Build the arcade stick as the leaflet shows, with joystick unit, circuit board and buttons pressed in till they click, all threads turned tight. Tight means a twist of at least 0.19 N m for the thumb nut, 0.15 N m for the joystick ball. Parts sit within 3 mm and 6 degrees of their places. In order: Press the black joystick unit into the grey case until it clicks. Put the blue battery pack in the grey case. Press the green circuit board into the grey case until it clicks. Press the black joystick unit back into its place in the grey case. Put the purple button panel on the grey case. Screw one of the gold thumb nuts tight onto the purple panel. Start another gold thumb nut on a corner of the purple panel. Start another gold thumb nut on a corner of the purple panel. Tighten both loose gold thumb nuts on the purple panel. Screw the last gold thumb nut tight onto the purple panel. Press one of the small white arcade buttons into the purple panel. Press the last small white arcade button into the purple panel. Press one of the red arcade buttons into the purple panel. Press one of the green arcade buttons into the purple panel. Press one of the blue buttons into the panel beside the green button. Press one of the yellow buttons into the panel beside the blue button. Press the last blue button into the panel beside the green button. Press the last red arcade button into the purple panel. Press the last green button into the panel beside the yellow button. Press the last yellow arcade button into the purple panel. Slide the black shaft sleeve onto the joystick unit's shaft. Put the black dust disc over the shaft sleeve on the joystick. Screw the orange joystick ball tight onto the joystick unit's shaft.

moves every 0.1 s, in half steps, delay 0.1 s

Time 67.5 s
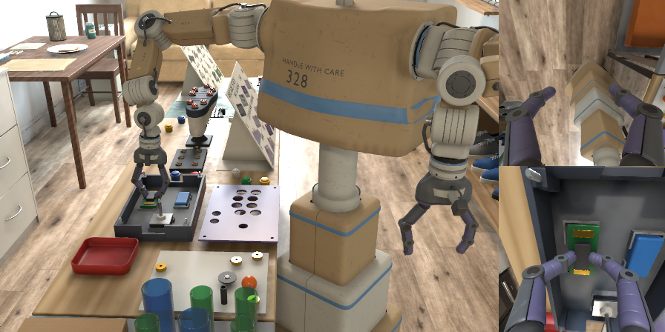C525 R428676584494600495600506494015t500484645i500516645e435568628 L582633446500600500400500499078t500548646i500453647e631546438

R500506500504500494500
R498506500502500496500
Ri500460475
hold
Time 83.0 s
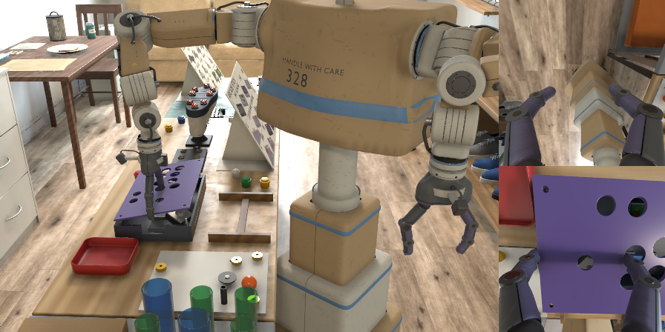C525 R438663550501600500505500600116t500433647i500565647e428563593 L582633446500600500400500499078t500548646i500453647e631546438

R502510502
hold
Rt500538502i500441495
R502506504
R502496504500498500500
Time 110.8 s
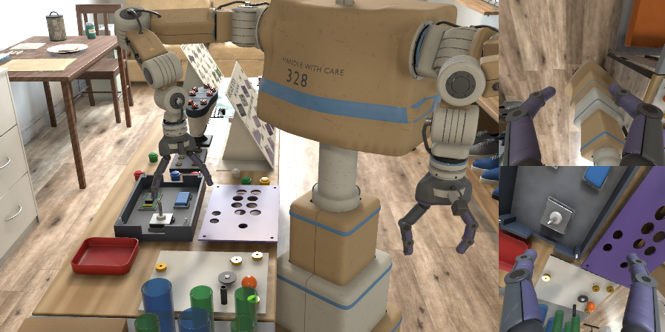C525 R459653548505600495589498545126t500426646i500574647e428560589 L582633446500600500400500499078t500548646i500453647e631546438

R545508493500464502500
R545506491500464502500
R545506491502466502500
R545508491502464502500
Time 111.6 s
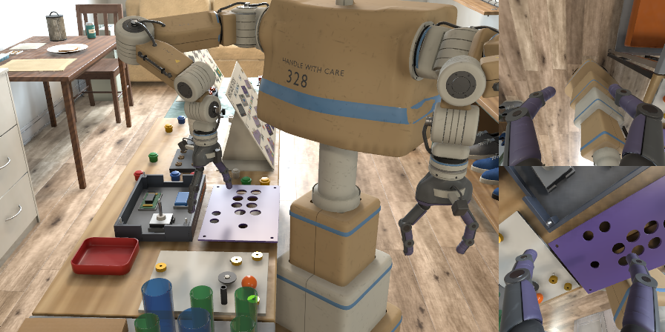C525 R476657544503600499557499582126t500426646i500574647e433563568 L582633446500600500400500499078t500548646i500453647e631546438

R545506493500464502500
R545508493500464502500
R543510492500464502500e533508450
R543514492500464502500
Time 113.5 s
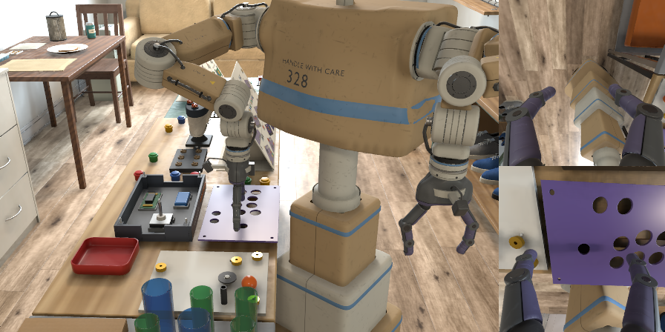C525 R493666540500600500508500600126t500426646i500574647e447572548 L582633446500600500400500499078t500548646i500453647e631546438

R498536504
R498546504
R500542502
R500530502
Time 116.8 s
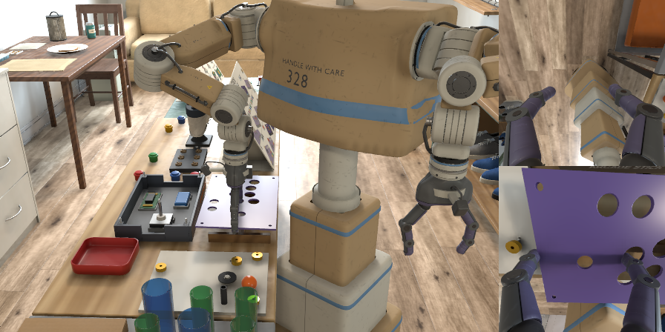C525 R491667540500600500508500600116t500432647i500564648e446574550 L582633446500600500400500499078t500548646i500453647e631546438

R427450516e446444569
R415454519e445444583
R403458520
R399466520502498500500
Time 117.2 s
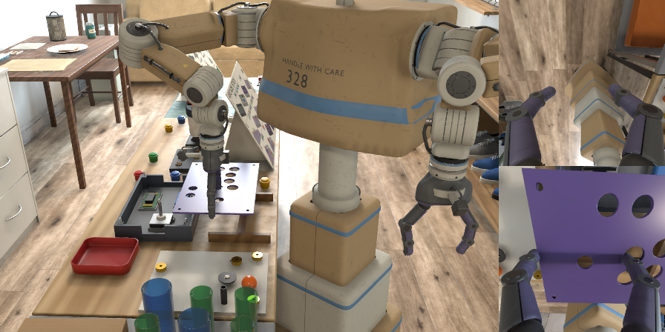C525 R475658543501600499507500600116t500432647i500564647e436563563 L582633446500600500400500499078t500548646i500453647e631546438

R397478520
R397488522
R401496522502500500500
R411502519502498500500
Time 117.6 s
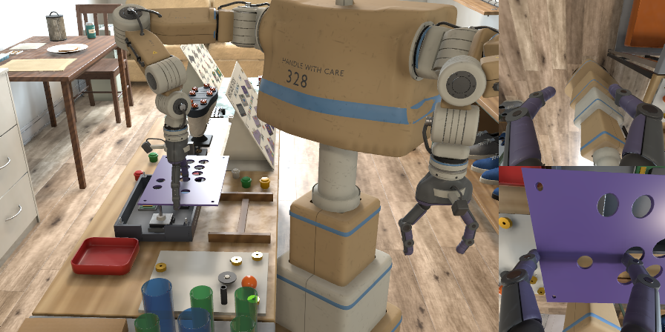C525 R453655547501600500506500600116t500432647i500564647e429558584 L582633446500600500400500499078t500548646i500453647e631546438

R425508514
R441510511
R469516508
R492522506
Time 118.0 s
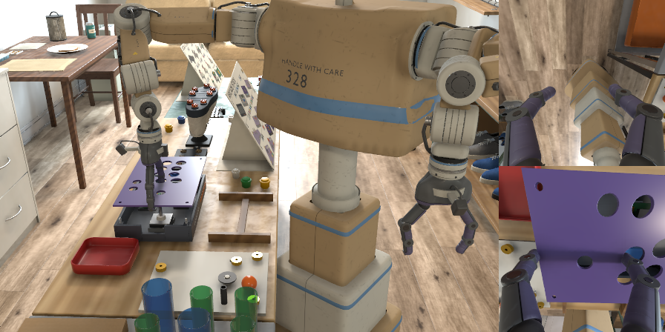C525 R438658550502600500505500600116t500432647i500564648e427559594 L582633446500600500400500499078t500548646i500453647e631546438

R500526502e501512484
R502526502e501508482
R502520500e501510484
R502514502
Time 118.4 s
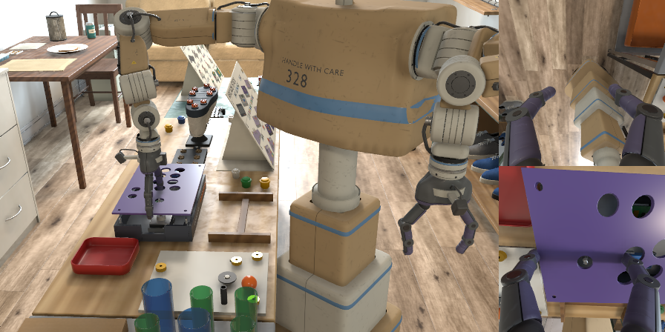C525 R438664550501600500506500600116t500432647i500564647e428562592 L582633446500600500400500499078t500548646i500453647e631546438

hold
R502500502
hold
hold
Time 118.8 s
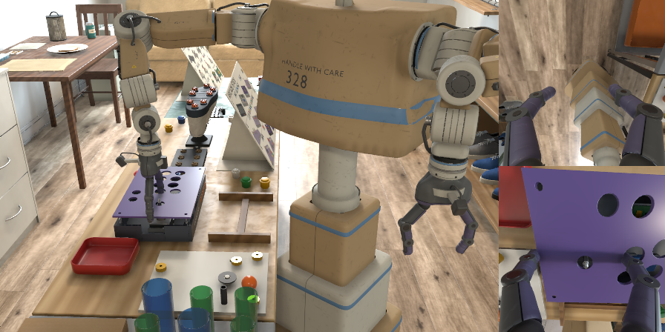C525 R438665550501600500506500600116t500432647i500564648e428563592 L582633446500600500400500499078t500548646i500453647e631546438

hold
hold
R502494500
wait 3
R500500504502500498500
R500504504
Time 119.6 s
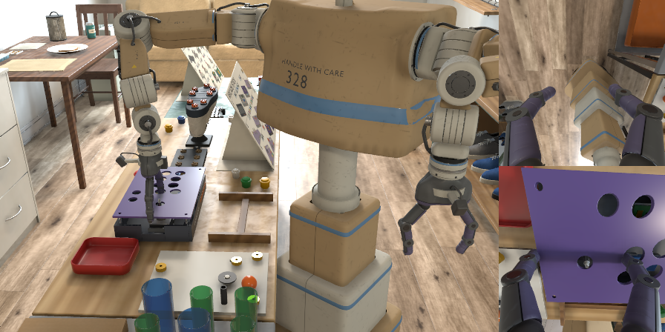C525 R438665550501600500506500600116t500432647i500564648e428563592 L582633446500600500400500499078t500548646i500453647e631546438

R500506504504500498500
R500506502
R500504502
R502504502
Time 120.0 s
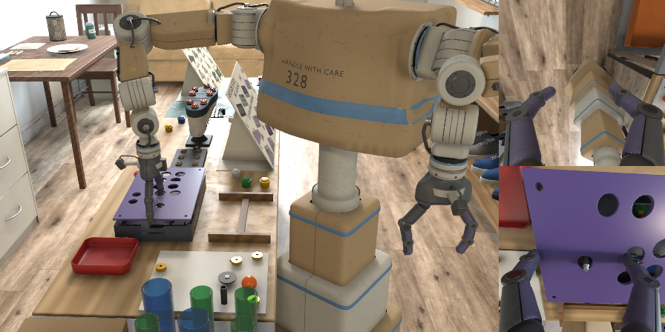C525 R438667550502600501506499600116t500432647i500564648e428564591 L582633446500600500400500499078t500548646i500453647e631546438

R502506504
R502508502
R502510502
R502510500
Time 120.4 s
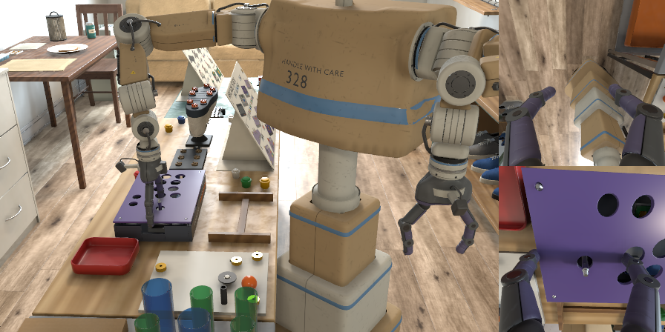C525 R438670550502600501506499600116t500432647i500564647e428565590 L582633446500600500400500499078t500548646i500453647e631546438

R502504502
hold
hold
hold
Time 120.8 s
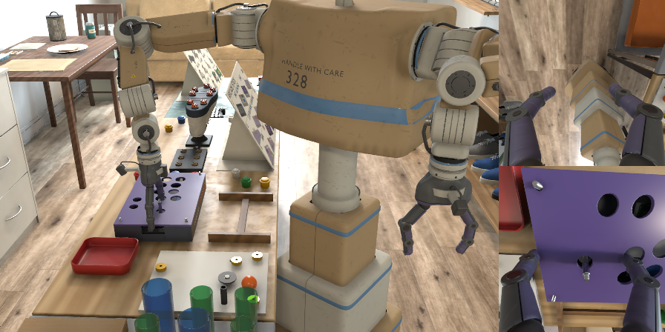C525 R438671550502600501506499600116t500432647i500564648e428566590 L582633446500600500400500499078t500548646i500453647e631546438

R502498502500500500500t500519503i500469502
Rt500501500i500500501
Rt500498500i500502500
Rt500497500i500504500
Rt500495500i500506500
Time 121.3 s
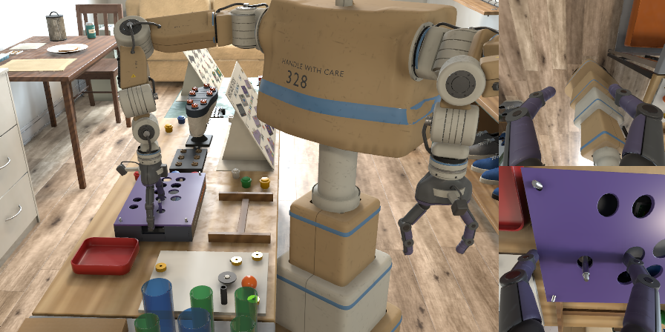C525 R438671550502600501505499600121t500429646i500567647e428566591 L582633446500600500400500499078t500548646i500453647e631546438

Ri500507500
Rt500498500
hold
R500490502t500501500
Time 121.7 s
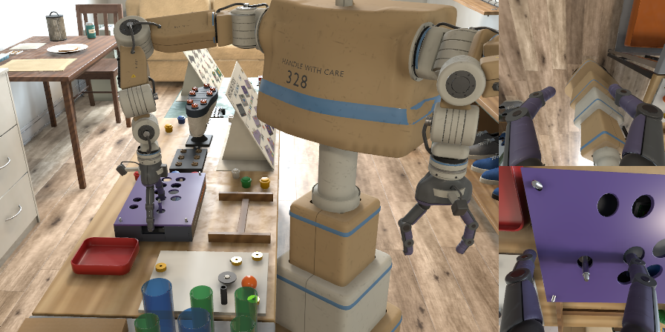C525 R438671550502600501506499600126t500425646i500574647e428566590 L582633446500600500400500499078t500548646i500453647e631546438

R500476502i500499500
R502466502i500499499
R502462500i500500499
R500470502
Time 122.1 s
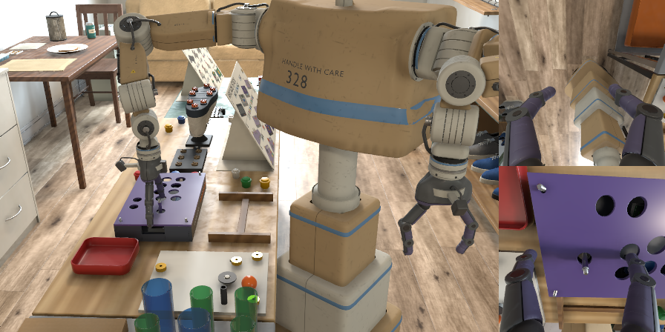C525 R438667550502600501505499600126t500426646i500573647e428564592 L582633446500600500400500499078t500548646i500453647e631546438

R500484502
hold
hold
R502480502t500505500i500494500
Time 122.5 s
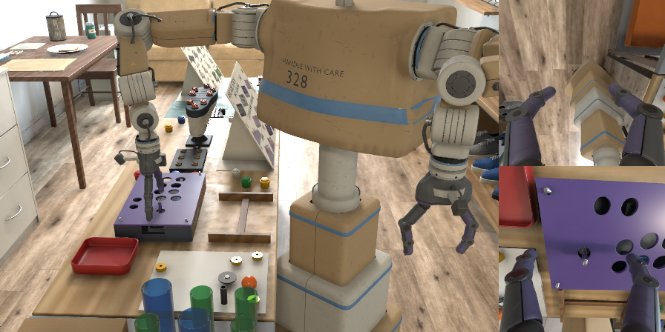C525 R438664550502600501506499600126t500426646i500574646e428562592 L582633446500600500400500499078t500548646i500453647e631546438

R502462502t500512500i500488500
R502454500i500488500
R502458496t500509499i500489499
R505466478500498500500t500506500i500489500
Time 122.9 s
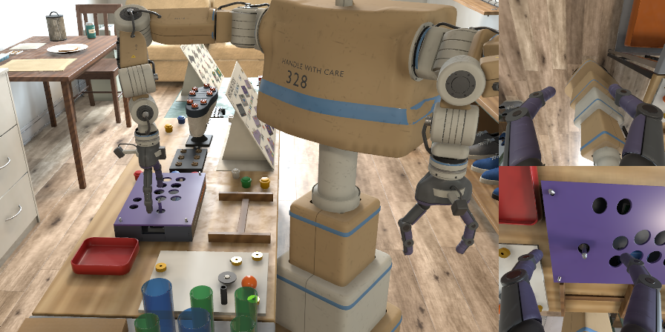C525 R438658550502600501506499600110t500436647i500563647e427559594 L582633446500600500400500499078t500548646i500453647e631546438

R511474455t500506500i500488500
R514482431500496500500t500506500i500487500e510484424
R517486417500494502500t500507500i500488500
R519494407500494502500t500507500i500488500
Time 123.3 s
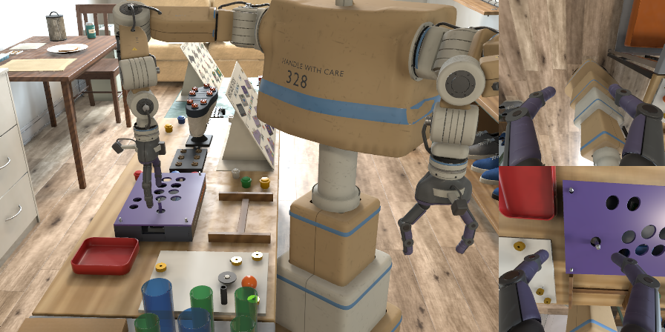C525 R439652542502600501504499600089t500444646i500549647e428555586 L582633446500600500400500499078t500548646i500453647e631546438

R521504405498494502500t500508500i500488500
R522516403498494500500t500508500i500488500
R519524407498494502500t500508500i500488500
R517532415498494502500t500508500i500495500
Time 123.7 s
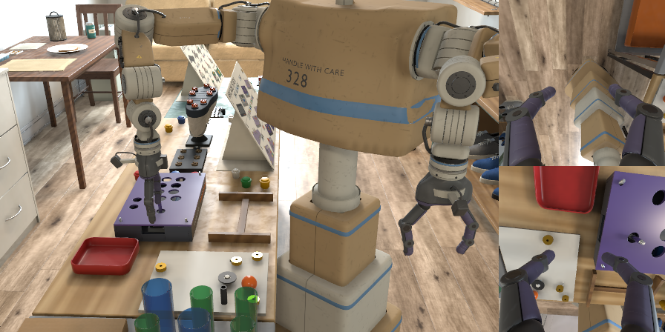C525 R443654521501600501499499600065t500454646i500535647e434557567 L582633446500600500400500499078t500548646i500453647e631546438

R514538427498494502500t500509500i500495500
R511540441498496502500t500512500
R509538456498496502500t500505500i500499500
R505536476t500508498i500486497
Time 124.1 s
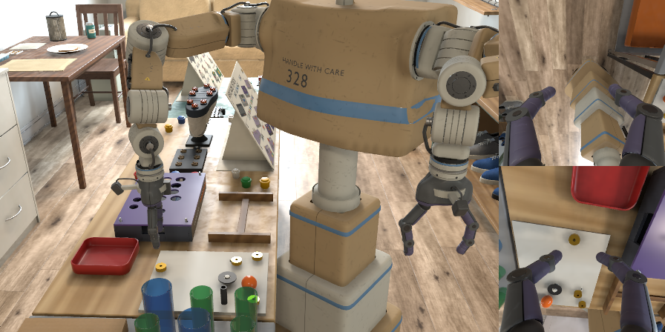C525 R447661505501600501496499600047t500465647i500528647e444563551 L582633446500600500400500499078t500548646i500453647e631546438

R500534494t500505500i500499500
R500520502t500511498i500488497
Rt500501500i500506501
Rt500499500
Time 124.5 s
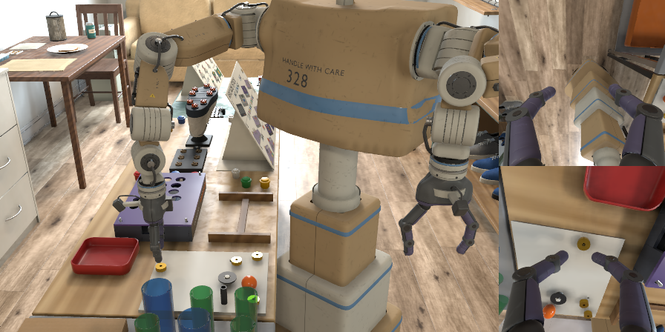C525 R447668501501600501494499600031t500474646i500522646e448568547 L582633446500600500400500499078t500548646i500453647e631546438

hold
hold
hold
hold
R498498506
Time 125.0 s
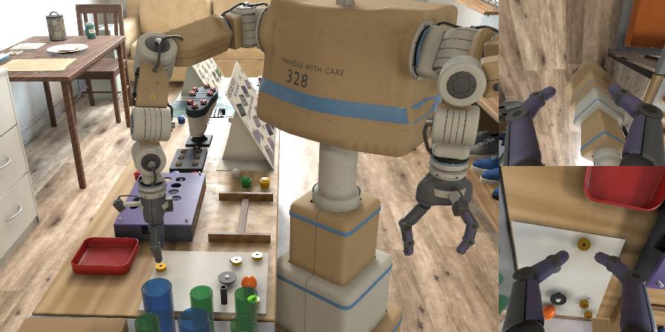C525 R447668501500600500494500600037t500473646i500527646e448568547 L582633446500600500400500499078t500548646i500453647e631546438

hold
hold
hold
R502516506
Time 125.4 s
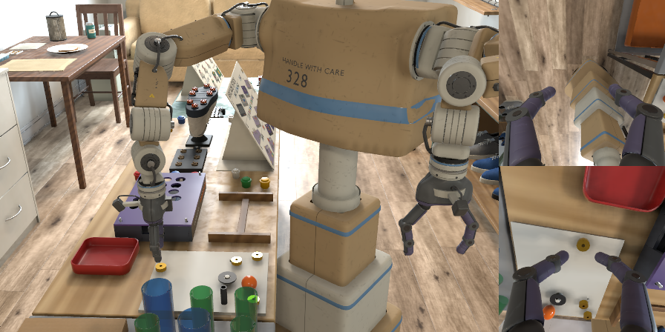C525 R447668501500600500494500600037t500473646i500527646e448568547 L582633446500600500400500499078t500548646i500453647e631546438

R500534508
R500544508
R498542508
R500530508
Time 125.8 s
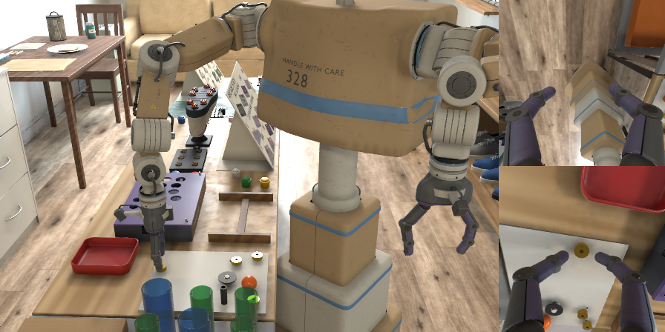C525 R447677502501600501494499600037t500473646i500527646e449574546 L582633446500600500400500499078t500548646i500453647e631546438

R502516506
R500506504
R500500504
hold
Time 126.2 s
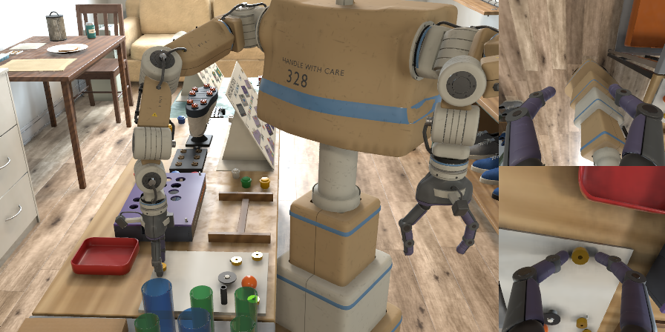C525 R447680503500600501494499600037t500473646i500527646e450576546 L582633446500600500400500499078t500548646i500453647e631546438

hold
Rt500504500i500496500
hold
Rt500504500i500496500
Rt500504500i500496500
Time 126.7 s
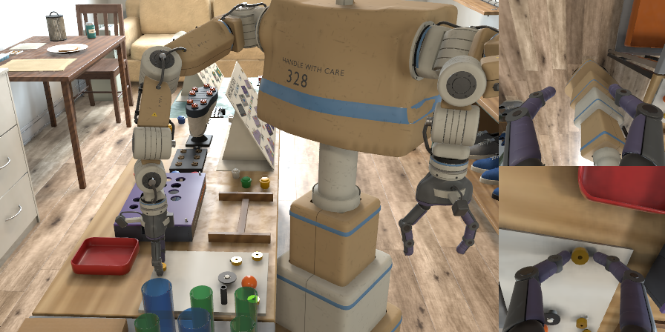C525 R447680503500600500494500600031t500476646i500524646e450576546 L582633446500600500400500499078t500548646i500453647e631546438

Rt500504500i500496500
Rt500504500i500496500
Rt500504500i500496500
Rt500504500i500496500
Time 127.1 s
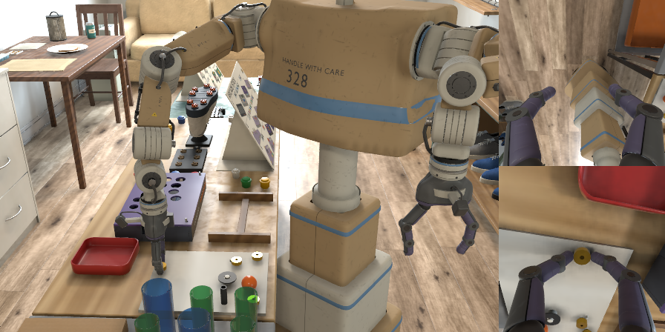C525 R447680503500600500494500600023t500480646i500520646e450576546 L582633446500600500400500499078t500548646i500453647e631546438

Rt500502499i500497499
Rt500506497i500489496
Rt500511496i500482493
Rt500512495i500481492
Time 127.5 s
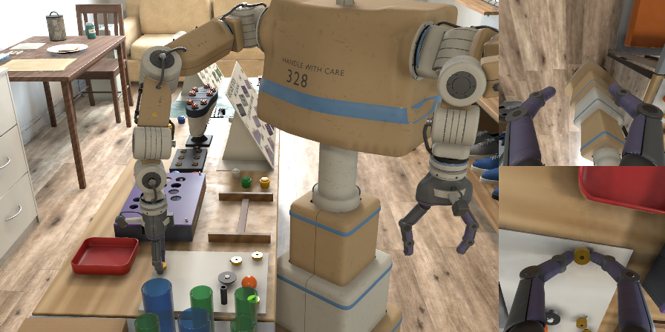C525 R447680503500600500494500600020t500482645i500518646e450576546 L582633446500600500400500499078t500548646i500453647e631546438

Rt500512496i500482493
R502494504t500513495
R502490504
R500482502
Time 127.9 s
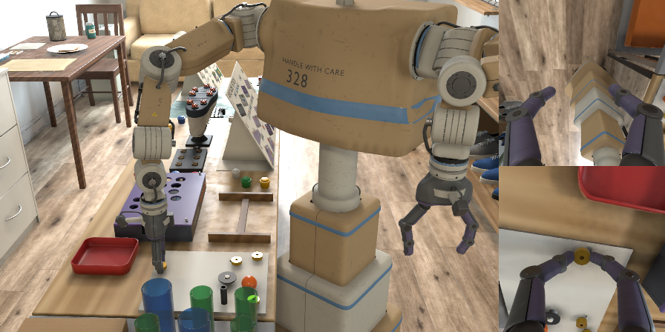C525 R447679503500600500494500600019t500482645i500518646e450576546 L582633446500600500400500499078t500548646i500453647e631546438

R498474506
R487470519500494500500
R474470537500488500500
R461470552500486500500
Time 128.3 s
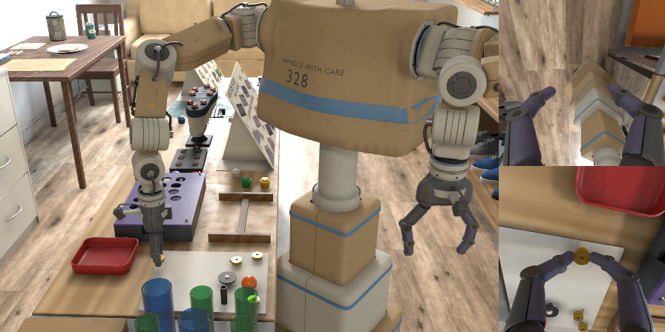C525 R444674506500600500490500600019t500482645i500518646e445571550 L582633446500600500400500499078t500548646i500453647e631546438

R452466561500482500500
R450460565500480500500
R446458569500478500500
R444458573500478498500
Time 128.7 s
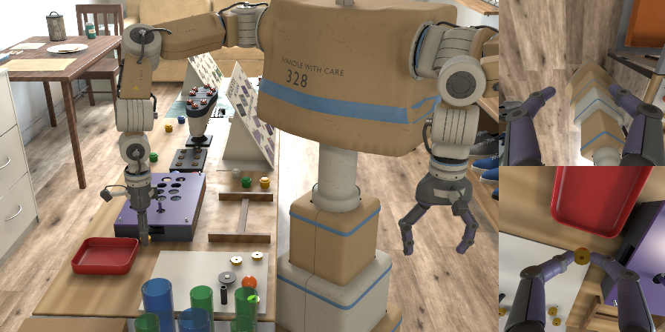C525 R433666519499600500476500597019t500482645i500518646e436563563 L582633446500600500400500499078t500548646i500453647e631546438

R446460569500478498500
R448460567500480500500
R455464559502482500500
R461470552502484500500e487486543
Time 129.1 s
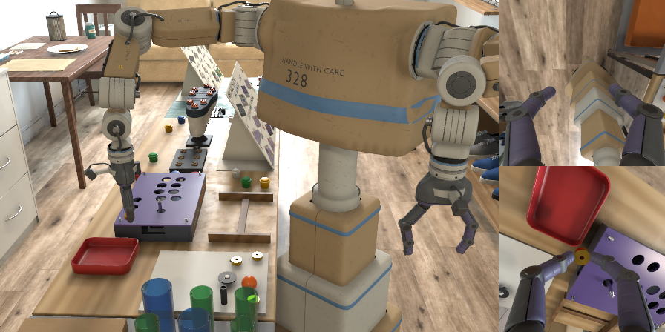C525 R423659532500600500462500593019t500482645i500518646e430557577 L582633446500600500400500499078t500548646i500453647e631546438

R468474542500486500500e490498541
R474478535500490500500e492502534
R480484527500492500500
R489490515
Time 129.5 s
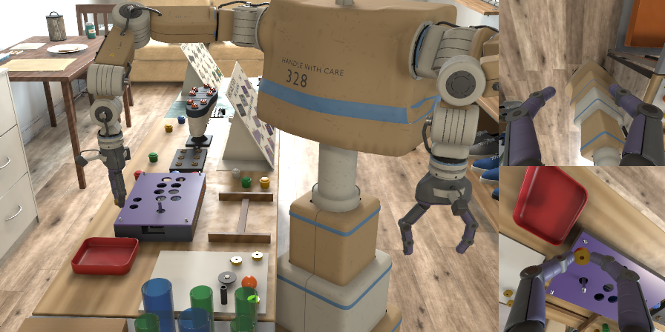C525 R417655539500600499455501590019t500482645i500518646e429556584 L582633446500600500400500499078t500548646i500453647e631546438

hold
R502496502
hold
R502502502
R502522500502500500500
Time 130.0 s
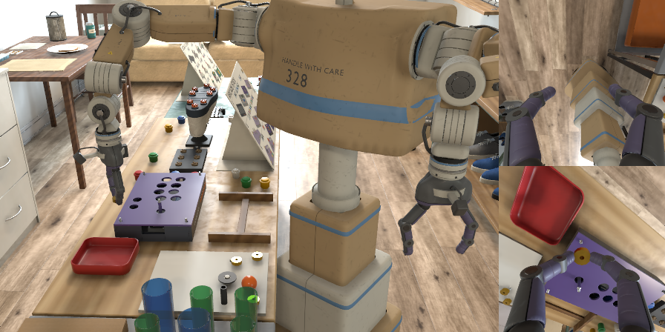C525 R416654540500600500454500589019t500482645i500518646e429556585 L582633446500600500400500499078t500548646i500453647e631546438

R500542498
R500544498
R502536500
R502522502
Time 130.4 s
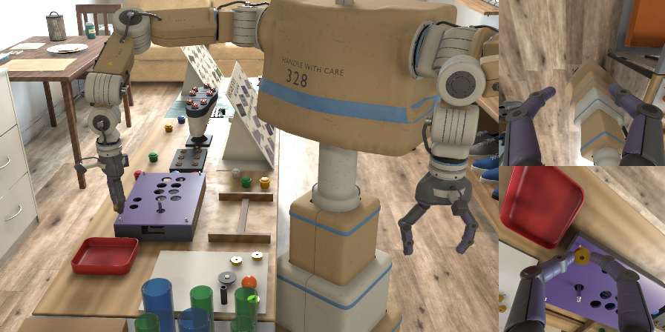C525 R416661540500600501454499589019t500482645i500518646e429560582 L582633446500600500400500499078t500548646i500453647e631546438

R502512502
R502506502
R502506502
hold
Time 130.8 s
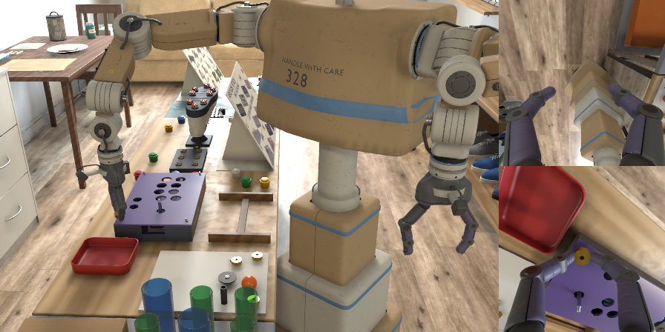C525 R416665540500600501454500589019t500482645i500518646e429562581 L582633446500600500400500499078t500548646i500453647e631546438

hold
hold
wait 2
R502498500
hold
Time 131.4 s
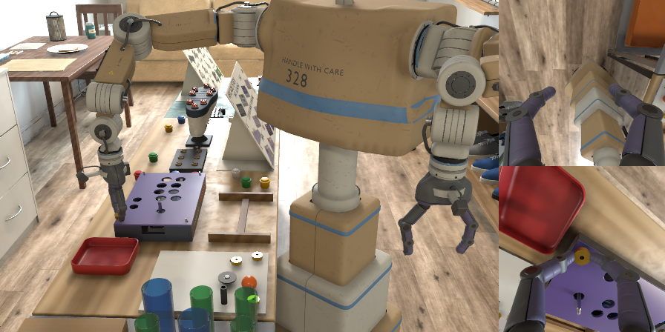C525 R416666540500600500454500589019t500482645i500518646e429563581 L582633446500600500400500499078t500548646i500453647e631546438

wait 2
R502498502
R502502502
R502504502
R502502502498508500500
